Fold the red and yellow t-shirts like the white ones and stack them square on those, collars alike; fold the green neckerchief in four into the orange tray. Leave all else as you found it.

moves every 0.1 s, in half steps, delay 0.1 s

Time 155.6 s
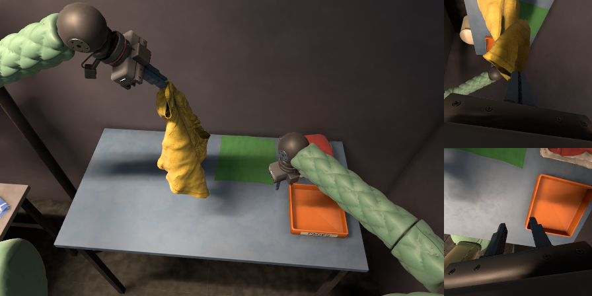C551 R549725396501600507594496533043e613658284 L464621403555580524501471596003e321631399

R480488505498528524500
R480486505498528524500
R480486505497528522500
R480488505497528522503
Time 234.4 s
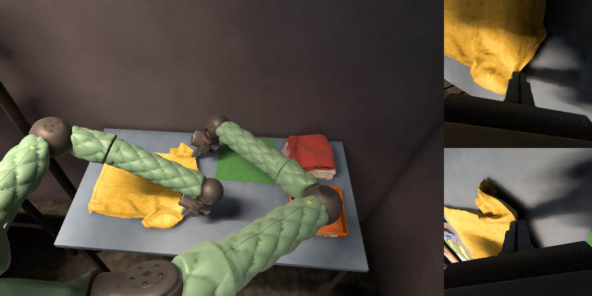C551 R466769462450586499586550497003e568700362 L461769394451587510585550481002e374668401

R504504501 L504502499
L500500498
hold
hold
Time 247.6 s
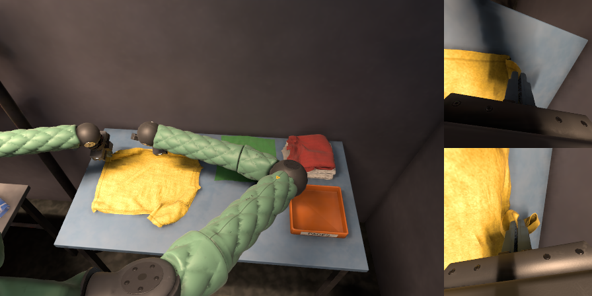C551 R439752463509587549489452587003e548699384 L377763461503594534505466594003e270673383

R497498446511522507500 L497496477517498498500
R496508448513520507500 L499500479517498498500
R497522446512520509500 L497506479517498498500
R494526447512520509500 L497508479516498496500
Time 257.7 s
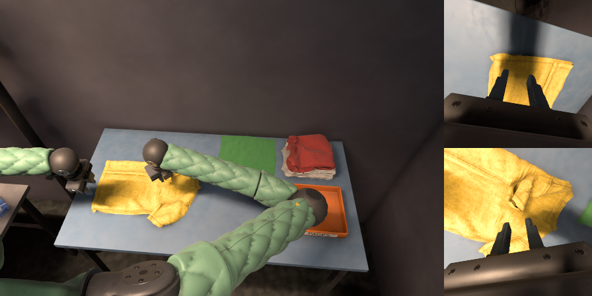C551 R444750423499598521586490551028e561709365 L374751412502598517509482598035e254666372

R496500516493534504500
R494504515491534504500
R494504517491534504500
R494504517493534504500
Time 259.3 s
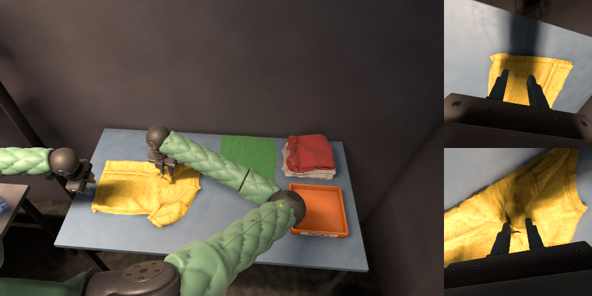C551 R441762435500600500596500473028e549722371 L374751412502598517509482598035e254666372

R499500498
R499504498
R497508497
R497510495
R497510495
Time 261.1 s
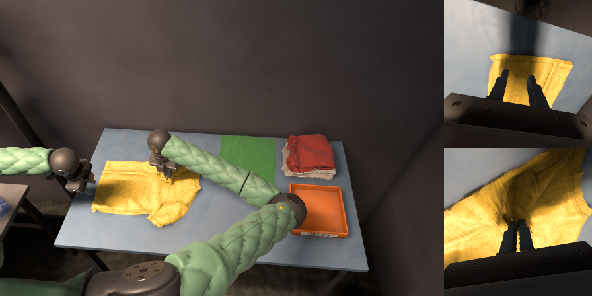C551 R442766435500600500596500473007e549723369 L374751412502598517509483598035e254666372

R505498497
hold
hold
hold
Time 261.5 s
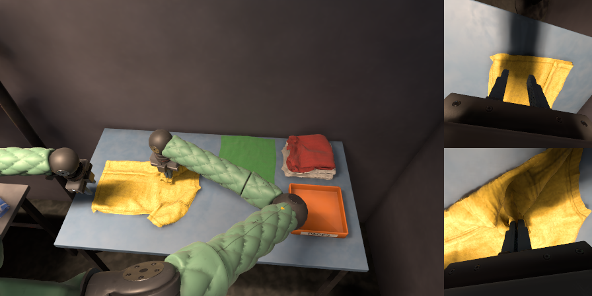C551 R443766435500600500596500473003e550723369 L374751412502598517509483598035e254666372

R501490494505504505500
R508482492510508511500
R514478487513512515500
R514478483516514520500
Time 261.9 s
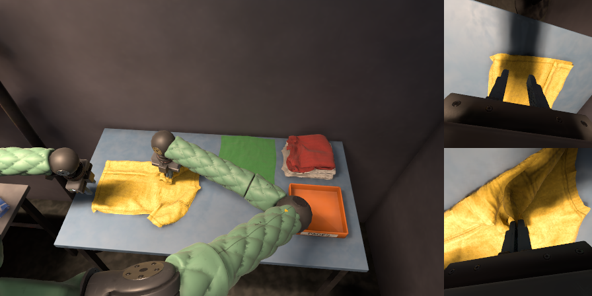C551 R444764434494600505595507470003e553722366 L374751412502598517509483598035e255666372

R513484481515514522500
R511488480515516524500
R509494480515516524500
R508496477515516522500
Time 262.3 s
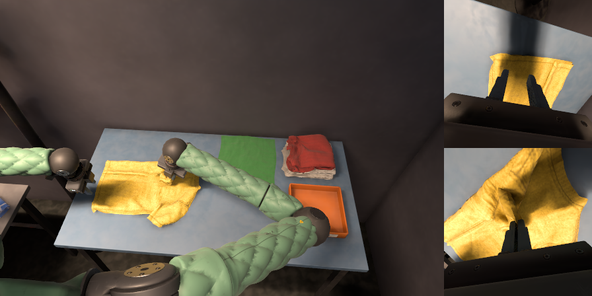C551 R447762430479596517588526461003e563720355 L374751412502598517509482598035e254666372

R508498475515516522500
R507500473515516524500
R503502472513516524500
R501504471513516524500
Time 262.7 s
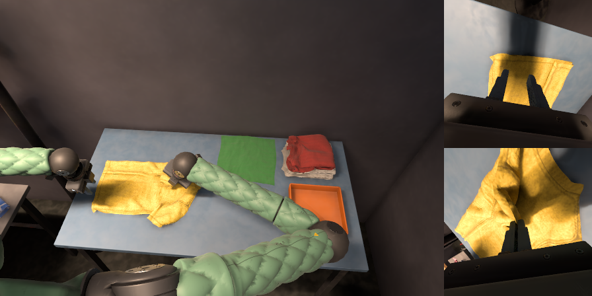C551 R449762425466589530577545455003e573716341 L374751412502598517509482598035e254666372

R497512472513516524500
R494516474509516521500
R495516480507512514500
R497510489504506509500
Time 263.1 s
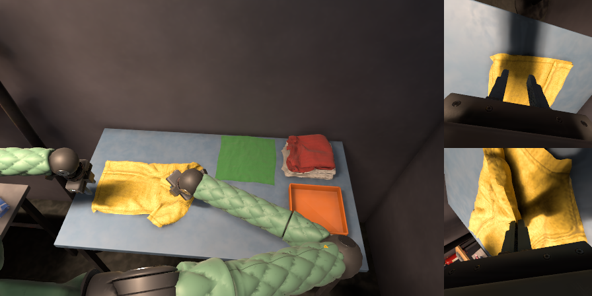C551 R448765419457580541563560450003e578715330 L374751412502598517509482598035e254666371

R496506493
R497500497e497504505
Re496502509
hold
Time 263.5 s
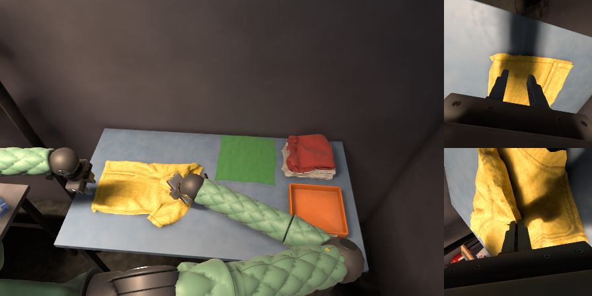C551 R448767419455578543561562450003e579715328 L374751412502598517509483598035e254666372

hold
R500498500500500502500
R499502504499500504500
R499504506498498508500
R498504508498498508500
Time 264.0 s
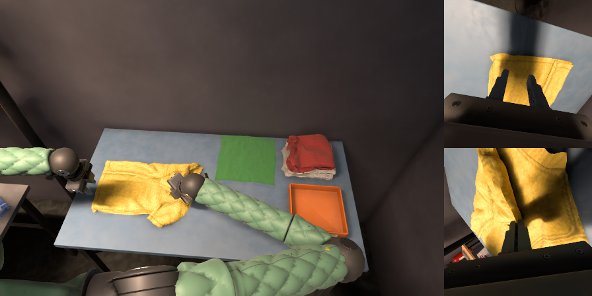C551 R448767419454578542560562450003e579715328 L374751412502598517509482598035e254666372

R499502506498498508500
R497500503
hold
hold
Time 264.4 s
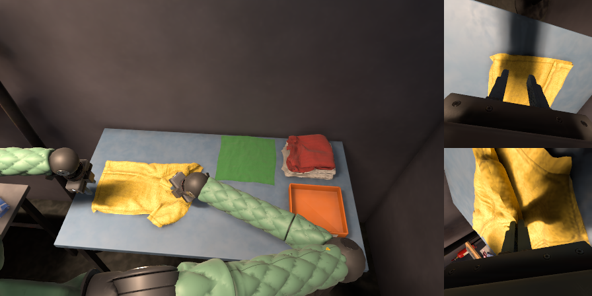C551 R448768421449576540557565450003e580714328 L374751412502598517509483598035e254666372

hold
R496492499500500500510
R493488502500500500517
R493488502
R493492502500500500507
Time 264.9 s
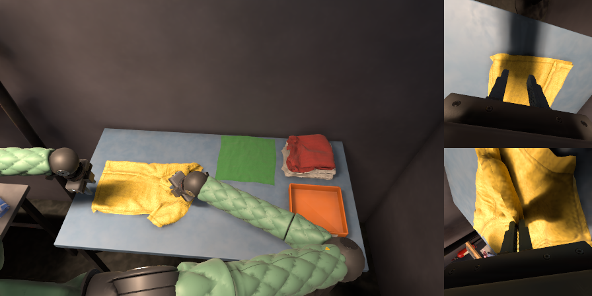C551 R447767421449576540557565450016e579715328 L374751412502598517509483598035e254666372

R496494501
R500494498
R514492487
R528490478
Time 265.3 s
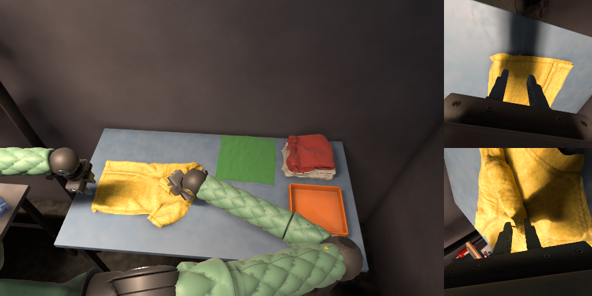C551 R447766422449576540557565450023e579715329 L374751412502598517509483598035e254666372

R532486471500498498500
R530478470501496496500
R526474471500492490500
R519470472500486484503
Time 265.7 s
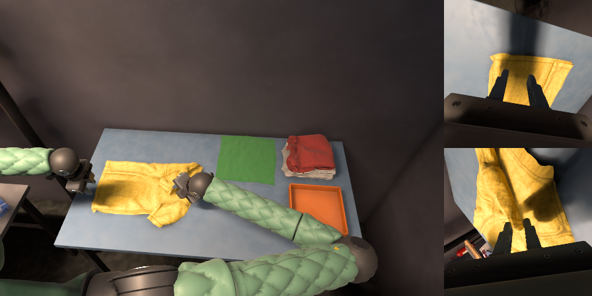C551 R453764417450577540559564451023e584705325 L374751412502598517509482598035e254666371

R517466473500484482500
R516466475500484482500
R510476484499490487500
R502490492499496496500
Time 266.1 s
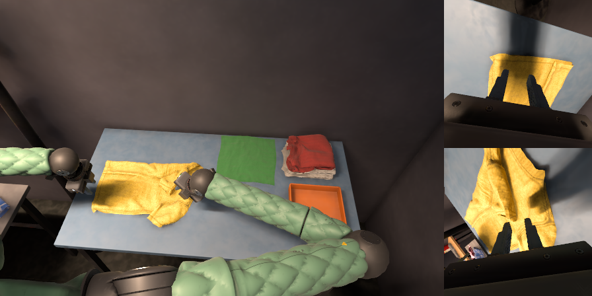C551 R458757411456583535572556458026e588696325 L374751412502598517509483598035e254666371

hold
hold
hold
hold
R498492493501492494503 L497498495498500500500
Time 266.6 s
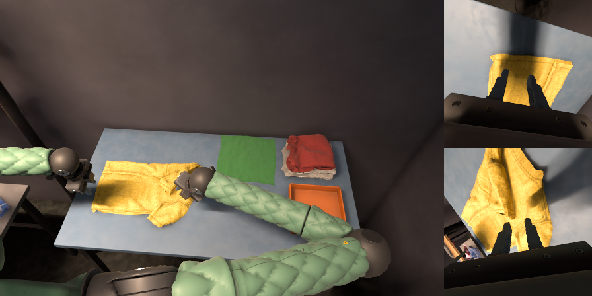C551 R458756411457584534573554459026e588695325 L374751412502598517509483598035e254666372

R497488487503484488506 L498498493
R497484481502478484500 L498498491498500501500
R496482476503474480503 L499498489496500501500
R496482474503470478500 L500498490
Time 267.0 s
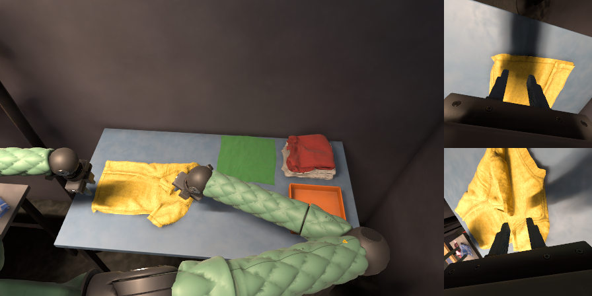C551 R458755409460586531581549468032e587695327 L373751411502599516509484598035e254666371

R497484472503470480500 L500500492496500499500
R496484474503470480500 L499500489496500501500
R496486476501468480504 L499500489496500501500
R494488474500468482500 L500500490496500501500
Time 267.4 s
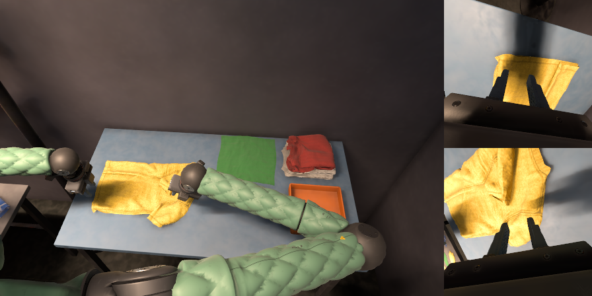C551 R457752403467591525592536488035e586695330 L374751410501599513509487599035e255666372

R494490474500468482500 L500500490496500499500
R494492476500468482500 L499500487496500499500
R494494474500468482503 L499500487496500501500
R490496475498468483500 L499502489496500501500
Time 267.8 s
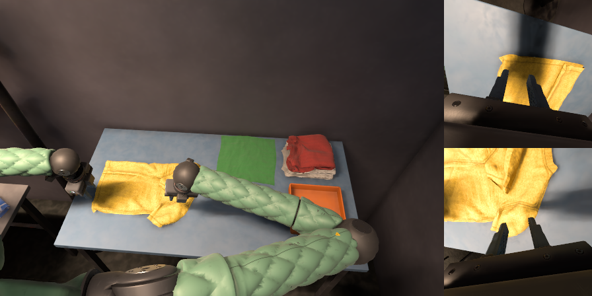C551 R456750399475595518597523512039e584698334 L374752408501600510509490599035e255667372

R487498476498468485500 L500504490496500499500
R483498477498466485500 L501506488496500499500
R479496476498466485500 L501506488496500501500
R475496477498466485500 L501506488496500501500
